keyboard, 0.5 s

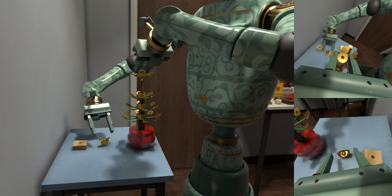R -171 327 792, 38 65 -66, -87 1 -49, 62. L -17 69 718, -37 65 67, 88 1 48, 30. Base. Camera 383, 0 23 97, 100 -2 0

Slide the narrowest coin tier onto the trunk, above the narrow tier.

L> a2 f3 w57 k10 l5 x4
